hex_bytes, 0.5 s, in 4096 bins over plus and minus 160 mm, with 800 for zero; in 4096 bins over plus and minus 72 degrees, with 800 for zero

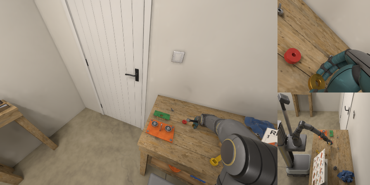R 407 591 393, 0 100 0, 55 0 84, 26, tips 13 18 104, 20 56 105, 6 56 105. Base. Camera 644, 0 60 80, 100 0 0

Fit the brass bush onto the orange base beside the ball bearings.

C554D3662800800800DFB800800800800800800800800800800800800
